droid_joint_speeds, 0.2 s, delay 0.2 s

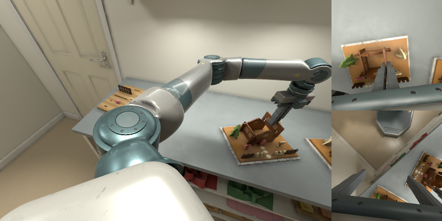R joints 104 17 -84 90 -76 100 -106, 601 -25 300, 0 0 -100, 0 100 0, 128. L joints 84 39 -79 78 -96 96 114, 711 298 126, 0 0 -100, 97 -26 0, 5. Torso joints 754. Base. Head 69 43. Camera 87 79 604, 26 68 -68, 93 -36 0

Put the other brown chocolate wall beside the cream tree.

[0.00, 0.00, 0.00, 0.00, 0.00, 0.00, 0.00, 0.00, -0.03, 0.00, -0.01, -0.01, -0.02, -0.03, -0.01, 1.00, 0.000, 0.000, 0.000, 0.00, 0.00, 0.00]
